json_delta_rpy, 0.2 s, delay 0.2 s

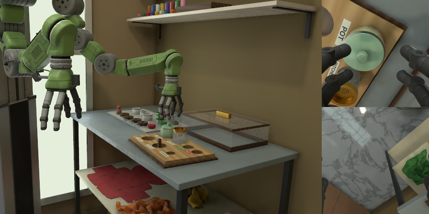R 323 -373 209, 0 0 -100, 0 100 0, 126, tips 18 -74 147, 18 74 147, -18 74 147, -18 -74 147. L 575 186 120, 1 0 -100, 47 88 0, 59, tips 19 37 146, 18 -38 146, -18 -38 146, -18 37 146. Base. Camera 737 -1199 429, -15 97 -19, 99 16 3

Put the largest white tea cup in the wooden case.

{"left": {"position": {"x": -22.3, "y": 42.3, "z": -1.7}}}
